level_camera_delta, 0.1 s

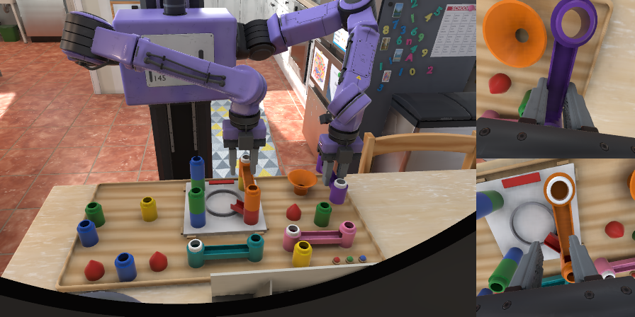R 21 475 673, 0 100 -1, 100 0 10, 38. L 254 522 695, 0 100 -1, 100 1 6, 25. Base. Camera 1349, 1 55 83, 100 -2 0

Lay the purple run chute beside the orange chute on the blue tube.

R444481480500501500500 L450463506501525499475 B500500500
